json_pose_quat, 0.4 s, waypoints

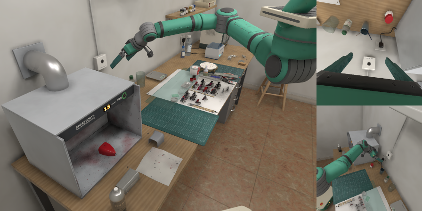R 659 533 315, 50 50 -71, -70 71 0, 128. Camera -476 598 770, 80 -20 -56, -24 -97 1
{"arm": {"position": [0.659, 0.533, 0.315], "rotation": [0.355, -0.350, 0.855, 0.145], "gripper": 0.128}}

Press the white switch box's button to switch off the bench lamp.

{"arm": {"position": [0.660, 0.532, 0.316], "rotation": [0.354, -0.350, 0.855, 0.145]}}
